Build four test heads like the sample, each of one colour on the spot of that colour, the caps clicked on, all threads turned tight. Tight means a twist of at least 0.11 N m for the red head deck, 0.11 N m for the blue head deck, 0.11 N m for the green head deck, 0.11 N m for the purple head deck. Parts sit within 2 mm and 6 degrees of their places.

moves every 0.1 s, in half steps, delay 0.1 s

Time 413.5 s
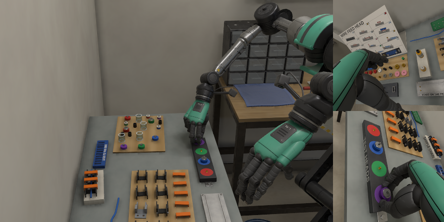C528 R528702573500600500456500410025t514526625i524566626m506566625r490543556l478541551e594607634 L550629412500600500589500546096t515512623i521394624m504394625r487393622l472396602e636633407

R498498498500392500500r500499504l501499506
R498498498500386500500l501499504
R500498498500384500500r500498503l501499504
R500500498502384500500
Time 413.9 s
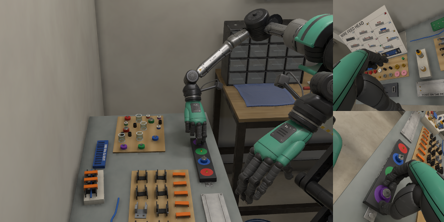C528 R528702572500600500524500403030t514524624i524570626m506569625r490541561l479539557e583612628 L549629413500600500589500546096t515512623i521394624m504394625r487393622l472396602e636633407

R500500500502384500500r500499503
R500500500502386502500e437516441
R500500500502386502500r500501501
R500500500504386502500r500501501
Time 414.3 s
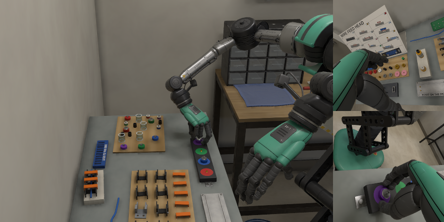C528 R528701572500600499586499449030t514524624i524570626m506569625r490539565l479539559e569617617 L549629412500600500589500546096t515512623i521394624m504394625r487393622l472396602e636633407

R500502500504384500500
R500500500504384502500
R500500500502384502500e479494473
R500500502502386502500
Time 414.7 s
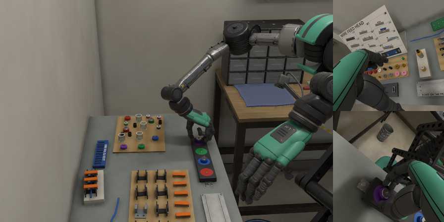C528 R528701572501600499597500525030t514524624i524570626m506569625r490540566l479539559e562618608 L549629412500600500589500546096t515512623i521394624m504394625r487393622l472396602e636633407

R500500502502386502500
R500500500502386502500
R500500500502384502500
R500500500500386502500
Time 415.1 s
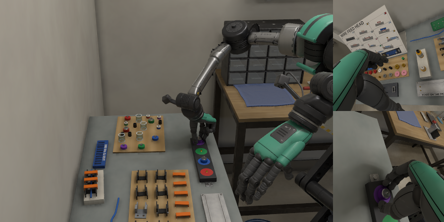C528 R528702572500600500550500586030t514524624i524570626m506569625r490540566l479539559e561617608 L549629412500600500589500546096t515512623i521394624m504394625r487393622l472396602e636633407

R502500500500386502500
R502498500500386502500
R502500502502386500500
R500500502502386500500
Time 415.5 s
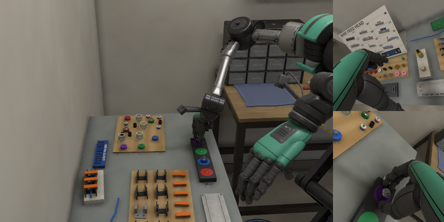C528 R528702572500600500473500596030t515524624i524570626m506569625r490540566l479539559e568615615 L549629412500600500589500546096t515512623i521394624m504394625r487393622l472396602e636633407

R500500502500386502500
R500500502500386502500
R500498502500386502500e603486557
R500500502500388500500
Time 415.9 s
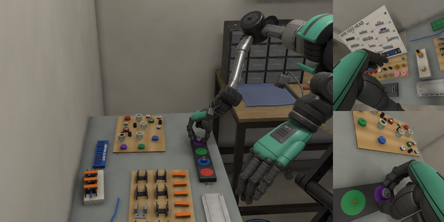C528 R528702572500600500413500549030t515524624i523570626m506569625r490540566l479539559e583613628 L549629412500600500589500546096t515512623i521394624m504394625r487393622l472396602e636633407

R500500502498392500500
R500500502498400500500e557482521
R498500504498412500500
R498500502498428500500
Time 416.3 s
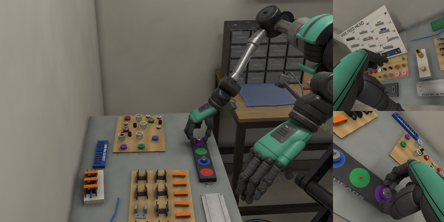C528 R529702572501600501403501476030t515524624i523570626m506569625r490540566l479539559e598610635 L550629412500600500589500546096t515512623i521394624m504394625r487393622l472396602e636633407

R496500502498450500500
R496500500498476502500
hold
hold
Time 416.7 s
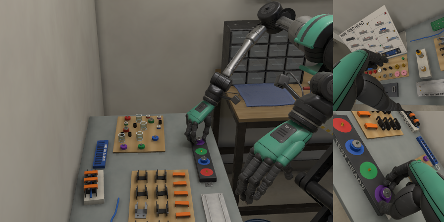C528 R528702572500600500418500443030t515524624i523570626m506569625r490540566l479539559e598606635 L549629412500600500589500546096t515512623i521394624m504394625r487393622l472396602e636633407

hold
Rt500506500i500493500m500495500
R500500502500502500500
R500500502500506500500t500505500i500492499m500495500
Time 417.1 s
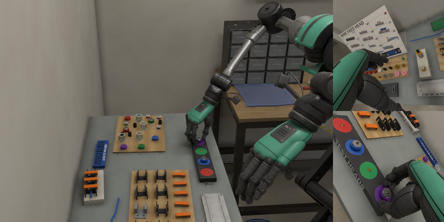C528 R528702572500600500418500443024t515527625i524566626m506566625r490540566l479539559e598606635 L549629412500600500589500546096t515512623i521394624m504394625r487393622l472396602e636633407

R500498500500510500500t501500500i500497499m500495500
R500500500500524498500m500495500
R502500500500540498500t501505499i499496499m500499499
R502500500500564500500t501512497i499493498m500497498r500501498l500500498
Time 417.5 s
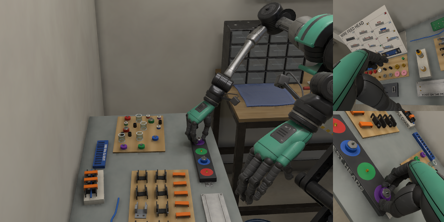C528 R528702573500600500412500453020t515528625i524563626m506562626r490540566l479539559e599607635 L549629412500600500589500546096t515512623i521394624m504394625r487393622l472396602e636633407

R502500502500586500500t501517495i499491497m500494496r500500497e482528495
R500498500500602500500t502517495i498489497m500491496l501500497
R500498500500610500500r500500497
R500498500500614500500r500500497l501501497
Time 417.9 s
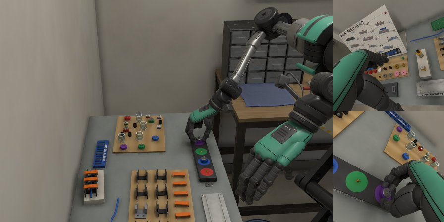C528 R528702572501600500401501510017t514531624i524563626m507563625r490540563l479539557e595612634 L550629412500600500589500546096t515512623i521394624m504394625r487393622l472396602e635634407

R500498500500616500500m499493497r500500497
R500498500500616500500t503517495r500500497l500500498e398506431
R500500500502616498500l500500498
R500500500502616498500r499501498l500500498
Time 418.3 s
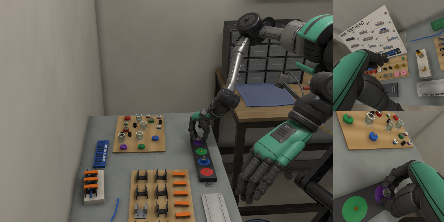C528 R528702572499600499437500578017t514530624i524562626m506562625r491540559l479540554e577614624 L549629412500600500589500546096t515512623i521394624m504394625r487393622l472396602e635634407

R500500500500616498500
R500500500500616498500e455506450
R500500500498616498500t504517495i499491497r500501499l500501499
R500500500498616498500
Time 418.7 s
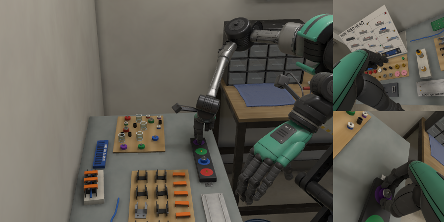C528 R528702572499600500511500599017t513530624i524562626m506562625r490541558l479540552e564615612 L549629412500600500589500546096t515512623i521394624m504394625r487393622l472396602e636633407

R500500500498616498500
R500500500498616498500r500501499l500501499e491506486
R500500500496616498500
R500500500496616498500
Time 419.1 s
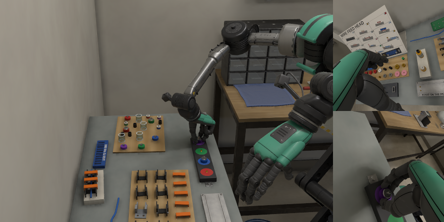C528 R528702572499600501578500562017t513530624i525561626m506562625r490542556l478541551e561617607 L549629412500600500589500546096t515512623i521394624m504394625r487393622l472396602e636633407

R500500500496616498500t505518494r500501499
R500500500496616500500
R500500500496616500500
R500500500498618500500
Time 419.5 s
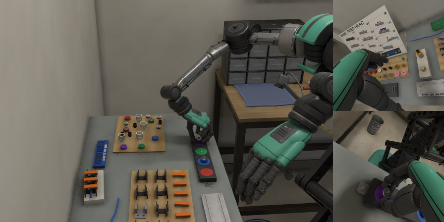C528 R528702572500600501599500488017t514530624i525561625m506562625r490543556l478542551e563618610 L549629412500600500589500546096t515512623i521394624m504394625r487393622l472396602e636633407

R498500500498618500500
R498500500496618502500
R500500502496616502500
R500500502496616502500
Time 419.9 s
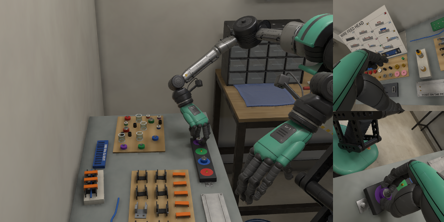C528 R528702572501600501561500421017t514530624i525561625m506562625r490543556l478542551e573616620 L549629412500600500589500546096t515512623i521394624m504394625r487393622l472396602e636633407

R498500502498618502500t506517494
R498500502498616502500e578474546 Le500502500
R500500502498614502500
R500500502498600502500
